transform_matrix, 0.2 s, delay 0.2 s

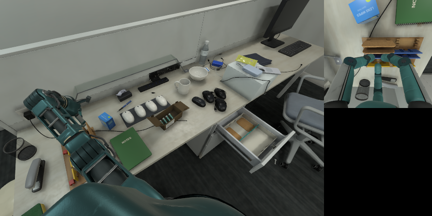R 114 613 906, 0 0 -100, -71 -70 0, 19, tips 0 -18 152, 15 9 152, -15 9 152. Base. Head 41 49. Camera 88 51 1471, 49 43 -76, 66 -75 0
matrix: 0.701 -0.713 -0.001 0.114 -0.713 -0.701 -0.004 0.613 0.002 0.004 -1.000 0.906; gripper: 0.019; thumb: 0.000 -0.018 0.152; index: 0.015 0.009 0.152; middle: -0.015 0.009 0.152
base: 0.000 0.000 0.000
head: 0.718 0.858

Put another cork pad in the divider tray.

matrix: 0.701 -0.713 -0.001 0.112 -0.713 -0.701 0.009 0.611 -0.007 -0.006 -1.000 0.868; thumb: 0.000 -0.018 0.153; middle: -0.016 0.009 0.152
